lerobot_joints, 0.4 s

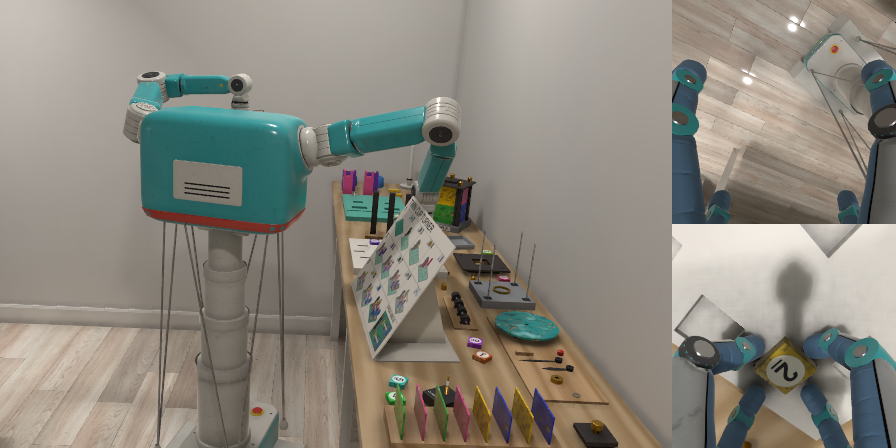R joints 70 121 -121 127 -102 39 -84, 173 -540 34, 1 0 -100, 25 -97 0, 41, tips 0 -27 123, 27 0 123, 0 27 123, -29 0 123. L joints 96 47 -67 112 -75 95 -8, 378 109 278, 1 0 -100, -5 -100 0, 126, tips 0 73 123, 73 0 123, 0 -73 123, -73 0 123. Torso joints 470. Base. Camera -1600 -657 665, 94 20 -29, 22 -97 6
{"right_j1.pos": 69.6, "right_j2.pos": 120.8, "right_j3.pos": -121.2, "right_j4.pos": 127.4, "right_j5.pos": -101.9, "right_j6.pos": 38.8, "right_j7.pos": -84.1, "right_grip.pos": 32, "right_thumb_x.pos": 0.0, "right_thumb_y.pos": -27.1, "right_thumb_z.pos": 122.8, "right_index_x.pos": 27.3, "right_index_y.pos": 0.0, "right_index_z.pos": 123.0, "right_middle_x.pos": 0.0, "right_middle_y.pos": 27.1, "right_middle_z.pos": 122.8, "right_ring_x.pos": -29.3, "right_ring_y.pos": 0.0, "right_ring_z.pos": 122.6, "left_j1.pos": 95.8, "left_j2.pos": 47.5, "left_j3.pos": -67.2, "left_j4.pos": 111.6, "left_j5.pos": -74.9, "left_j6.pos": 94.6, "left_j7.pos": -7.6, "left_grip.pos": 100, "left_thumb_x.pos": 0.0, "left_thumb_y.pos": 72.7, "left_thumb_z.pos": 123.1, "left_index_x.pos": 72.8, "left_index_y.pos": 0.0, "left_index_z.pos": 123.1, "left_middle_x.pos": 0.0, "left_middle_y.pos": -72.8, "left_middle_z.pos": 123.1, "left_ring_x.pos": -72.8, "left_ring_y.pos": 0.0, "left_ring_z.pos": 123.1, "t1.pos": 469.5, "forward.pos": 0.0, "left.pos": 0.0, "turn_left.pos": 0.0}

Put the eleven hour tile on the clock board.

{"right_j1.pos": 71.3, "right_j2.pos": 126.8, "right_j3.pos": -114.9, "right_j4.pos": 128.1, "right_j5.pos": -93.7, "right_j6.pos": 46.5, "right_j7.pos": -81.8, "right_grip.pos": 33, "right_thumb_x.pos": 0.0, "right_thumb_y.pos": -26.8, "right_thumb_z.pos": 122.8, "right_index_x.pos": 27.2, "right_index_y.pos": 0.0, "right_index_z.pos": 123.1, "right_middle_x.pos": 0.0, "right_middle_y.pos": 27.4, "right_middle_z.pos": 122.7, "right_ring_x.pos": -28.3, "right_ring_y.pos": 0.0, "right_ring_z.pos": 122.6, "left_j1.pos": 95.8, "left_j2.pos": 47.4, "left_j3.pos": -67.2, "left_j4.pos": 111.5, "left_j5.pos": -74.9, "left_j6.pos": 94.6, "left_j7.pos": -7.6, "left_grip.pos": 100, "left_thumb_x.pos": 0.0, "left_thumb_y.pos": 72.7, "left_thumb_z.pos": 123.1, "left_index_x.pos": 72.8, "left_index_y.pos": 0.0, "left_index_z.pos": 123.1, "left_middle_x.pos": 0.0, "left_middle_y.pos": -72.8, "left_middle_z.pos": 123.1, "left_ring_x.pos": -72.8, "left_ring_y.pos": 0.0, "left_ring_z.pos": 123.1, "t1.pos": 469.5, "forward.pos": 0.0, "left.pos": 0.0, "turn_left.pos": 0.0}
